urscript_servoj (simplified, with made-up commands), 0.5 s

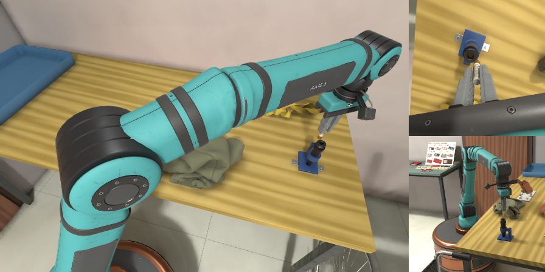R joints 56 20 73 0 87 -78, 513 -661 186, 0 0 -100, -39 92 0, 11. Base. Camera 39 -353 653, 66 6 -75, 10 -100 1
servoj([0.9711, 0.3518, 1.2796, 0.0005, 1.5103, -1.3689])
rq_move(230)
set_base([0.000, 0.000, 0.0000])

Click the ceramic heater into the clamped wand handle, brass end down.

servoj([0.9810, 0.3664, 1.2722, -0.0039, 1.4986, -1.3790])
rq_move(255)
